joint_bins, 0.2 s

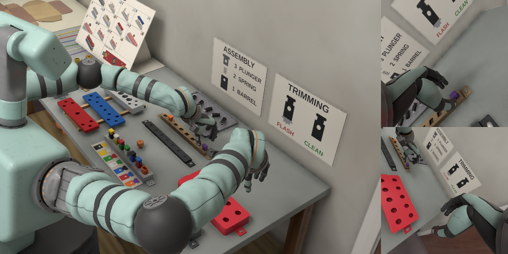R joints 68 125 -56 119 122 -51 23, 452 -426 193, 0 0 -100, 99 17 0, 37, tips 13 14 105, 18 65 105, 3 64 106. L joints 103 13 -81 62 79 -77 91, 622 -122 55, 0 0 -100, -98 18 0, 37, tips 12 -15 104, 18 -64 105, 3 -65 106. Torso joints 160. Base. Camera -229 -843 934, 59 55 -60, 69 -72 3

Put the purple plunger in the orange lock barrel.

128 128 128 128 128 128 128 119 128 128 128 128 128 128 128 128 128 126 126 126 128 124 129 132 88 128 124 128 128 132 128 128 133 127 128 128 128 128
